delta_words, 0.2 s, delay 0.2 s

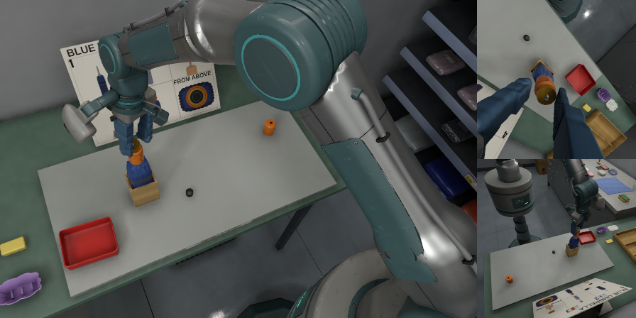R -162 729 454, -10 98 -17, -57 -19 -80, 41. Base. Camera 1015, 10 85 52, 99 -12 0

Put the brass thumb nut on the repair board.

R left 1 away 5 cw 15 tipleft 1 close 40 B500500500
